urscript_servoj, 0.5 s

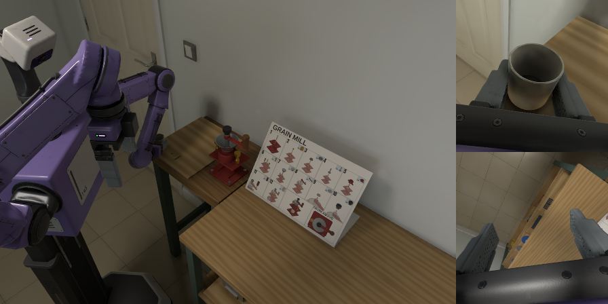R joints 170 39 55 85 38 -162 114, 354 -233 601, 0 0 -100, 0 100 0, 94. L joints 98 52 1 133 -17 134 144, 193 504 40, 13 93 -34, 99 -14 0, 54. Torso joints 842. Base. Camera 606 -742 1085, -6 75 -66, 100 7 -1
servoj([2.9694, 0.6757, 0.9547, 1.4889, 0.6693, -2.8285, 1.9817]) # right
rq_move(0) # right
servoj([1.7072, 0.8997, 0.0132, 2.3156, -0.2994, 2.3380, 2.5152]) # left
rq_move(108) # left
set_torso([0.842])
set_base([0.000, 0.000, 0.0000])

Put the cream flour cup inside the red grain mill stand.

servoj([2.9674, 0.6750, 0.9554, 1.4874, 0.6683, -2.8283, 1.9811]) # right
servoj([1.7579, 0.7123, 0.1364, 2.4070, -0.2352, 2.4573, 2.4165]) # left
rq_move(131) # left
set_base([0.000, 0.000, 0.0001])
